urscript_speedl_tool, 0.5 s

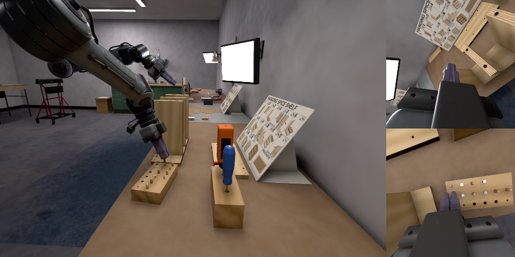R -98 287 632, 42 91 -7, -16 0 -99, 6. L -91 45 929, 78 62 -6, -60 72 -34, 0. Base. Camera 1227, 1 28 96, 100 -2 0

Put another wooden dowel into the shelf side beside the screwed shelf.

speedl(in_tool([-0.017, -0.042, -0.020, 0.28, 0.01, -0.59]), a=5) # right
rq_move(255) # right
speedl(in_tool([0.000, 0.000, 0.000, 0.00, 0.00, 0.00]), a=5) # left
rq_move(254) # left
set_base([0.000, 0.000, 0.000])
